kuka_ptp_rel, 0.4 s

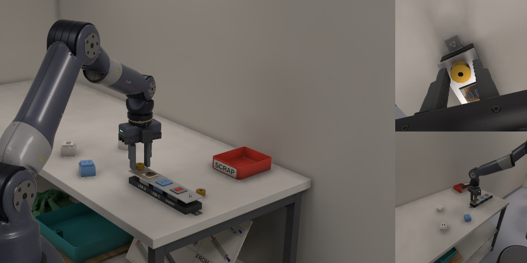R joints -29 51 65 0 64 -58, 543 269 58, 0 0 -100, 100 -5 0, 34. Torso joints 465. Base. Camera -328 -1209 772, 55 76 -34, 82 -58 3

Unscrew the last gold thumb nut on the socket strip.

PTP_REL {A1 0.07, A2 0.02, A3 -0.05, A4 0.06, A5 0.29, A6 47.59}
